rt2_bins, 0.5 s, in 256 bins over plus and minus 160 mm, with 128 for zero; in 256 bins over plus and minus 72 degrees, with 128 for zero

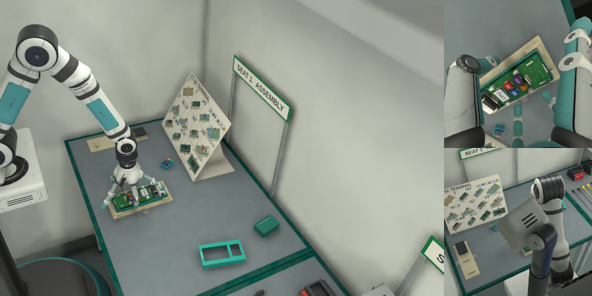R 438 -71 61, 0 0 -100, 0 100 0, 100, tips 0 -62 147, 110 -36 132, 33 45 147, -33 46 147, -112 -36 129. Base. Camera 182 -1125 1182, 40 66 -64, 88 -46 7

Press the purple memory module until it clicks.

0 128 128 126 128 128 128 121 128 134 128 128 128 128 125 123 128 131 123 128 128 128 128 128 128 128
